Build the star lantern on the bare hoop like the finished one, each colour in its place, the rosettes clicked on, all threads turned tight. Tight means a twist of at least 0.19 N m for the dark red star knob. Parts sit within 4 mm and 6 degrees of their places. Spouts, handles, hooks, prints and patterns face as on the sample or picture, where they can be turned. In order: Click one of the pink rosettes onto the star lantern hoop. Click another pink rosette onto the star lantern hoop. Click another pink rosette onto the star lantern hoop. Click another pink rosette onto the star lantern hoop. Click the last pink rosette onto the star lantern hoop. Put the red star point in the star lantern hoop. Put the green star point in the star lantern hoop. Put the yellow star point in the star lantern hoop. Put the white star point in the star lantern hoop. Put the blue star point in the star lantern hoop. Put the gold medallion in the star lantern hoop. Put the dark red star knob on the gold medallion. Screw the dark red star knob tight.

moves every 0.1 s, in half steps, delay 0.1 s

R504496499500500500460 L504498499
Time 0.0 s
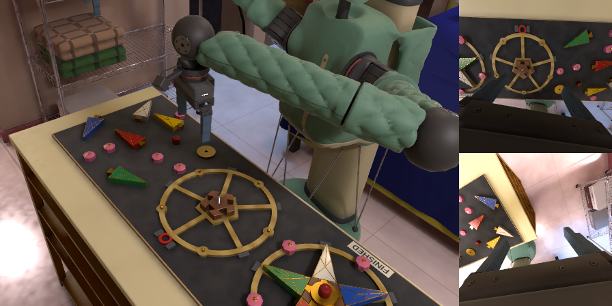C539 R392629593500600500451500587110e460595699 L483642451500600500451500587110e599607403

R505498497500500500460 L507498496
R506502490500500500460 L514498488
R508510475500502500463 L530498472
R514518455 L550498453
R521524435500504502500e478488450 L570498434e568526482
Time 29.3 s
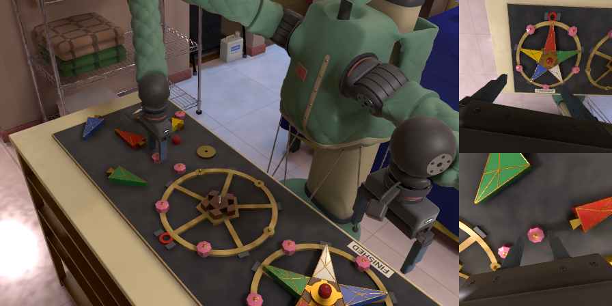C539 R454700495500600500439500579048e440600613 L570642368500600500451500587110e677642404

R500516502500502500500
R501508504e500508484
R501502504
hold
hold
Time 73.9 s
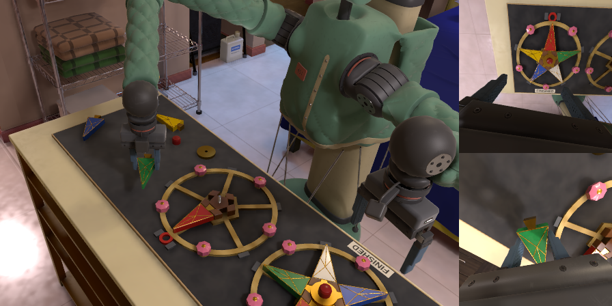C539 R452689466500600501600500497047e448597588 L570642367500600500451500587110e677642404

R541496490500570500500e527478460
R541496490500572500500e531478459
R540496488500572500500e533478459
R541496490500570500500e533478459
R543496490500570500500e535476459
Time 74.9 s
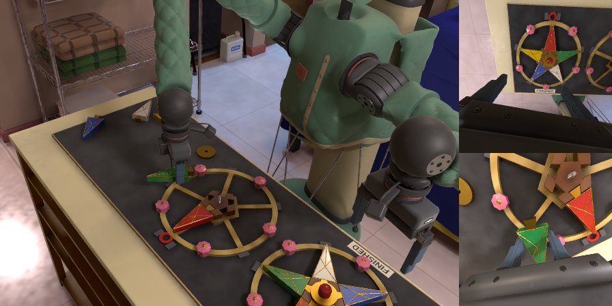C539 R473689459500600501524501403047e467578574 L570642367500600500451500587110e677642404

R541496490500570500500
R539498491500568500500
R535506492500560500500
R529514493500550500500
R520522497500534500500e510516467
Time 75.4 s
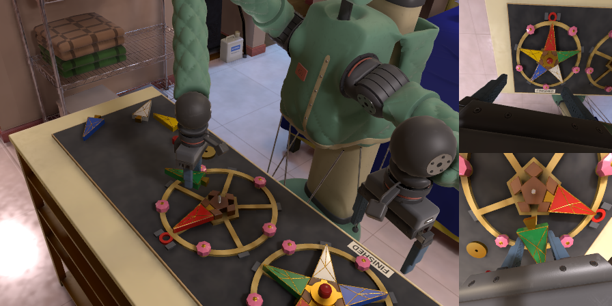C539 R484689456500600500463501407047e480570566 L570642368500600500451500587110e677641404

R510524500500518500500e482534478
R504522501498508500500e477536483
R500514502
R503506503
R503498503500500500500
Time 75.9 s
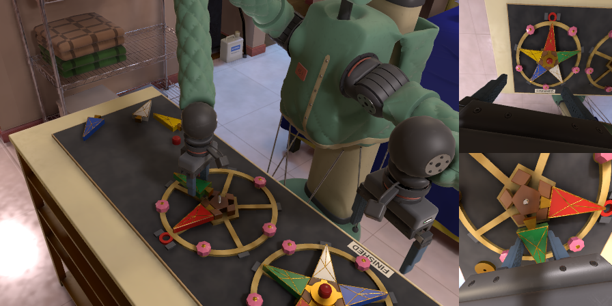C539 R486696455500600500448500415047e480572563 L570642368500600500451500587110e677641404

hold
hold
hold
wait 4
R502500501
R502504501
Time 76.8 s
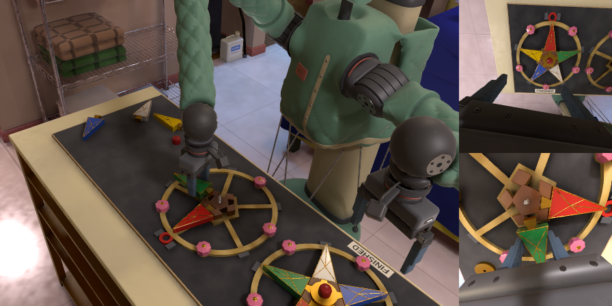C539 R487696455500600500448500415047e480572563 L570642367500600500451500587110e677641404

R502506501
R500506502
R500506502
R500506502
R501506504
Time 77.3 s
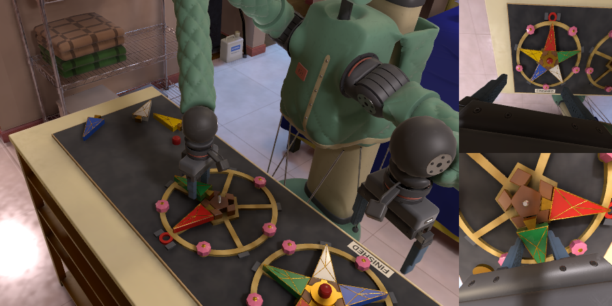C539 R487698455500600500448500415047e480574562 L570642367500600500451500587110e677641404

R501506504
R500508502
R500508502
R500506502
R501506504
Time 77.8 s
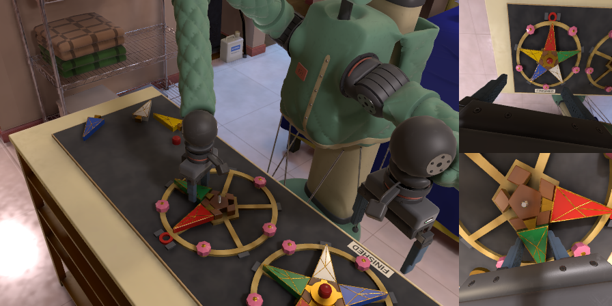C539 R487701455500600500448500415047e480575561 L570642368500600500451500587110e677641404

R501504504
hold
hold
R500498502500500500511
hold
hold
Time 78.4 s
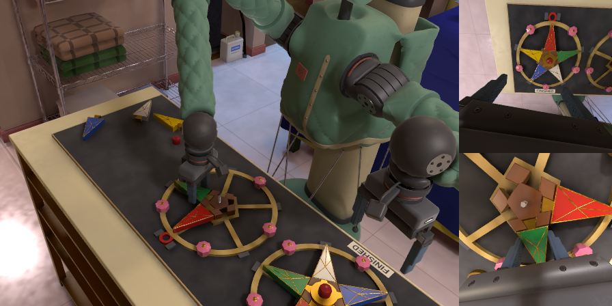C539 R487702455500600500448500415047e479575561 L570642368500600500451500587110e677641404

hold
R500494502
R501484504
R501470504
R499454513
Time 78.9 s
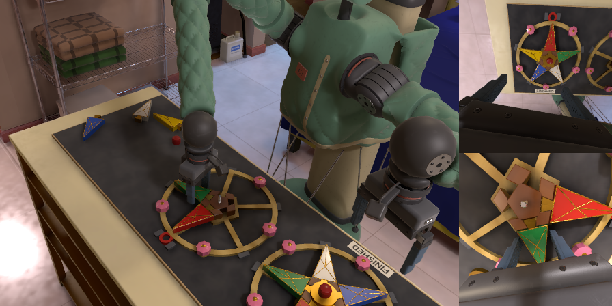C539 R487701455500600500448500415058e479575561 L570642367500600500451500587110e677641404

R494446526
R483450558
R475462584500500500504
R469476602
R468490613
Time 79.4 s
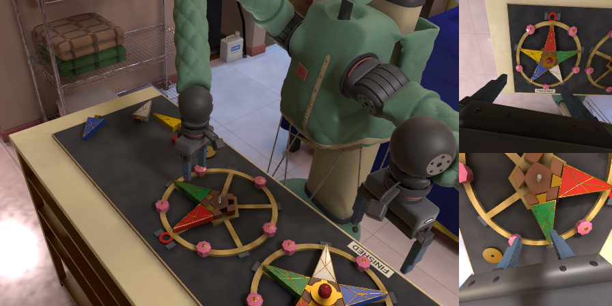C539 R483690468500600500448500415058e478567574 L570642368500600500451500587110e677641404

R468496615
R470498612502502500500e461500586
R468498615e443518598
R466498615e430534612
R466496615e428544618
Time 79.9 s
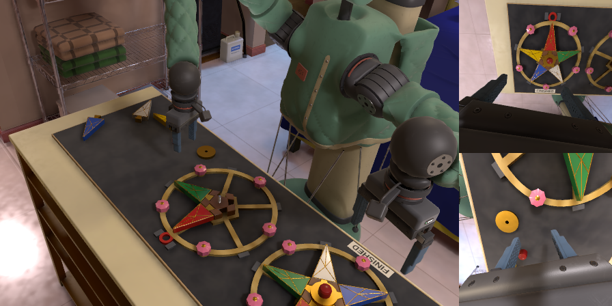C539 R474689498500600500447500415062e469562600 L570642367500600500451500587110e677642404

R468498613e436550618
R468498615e440560626
R470500612500502500500e442570627
R470508606e452570617
R473516593e463568595
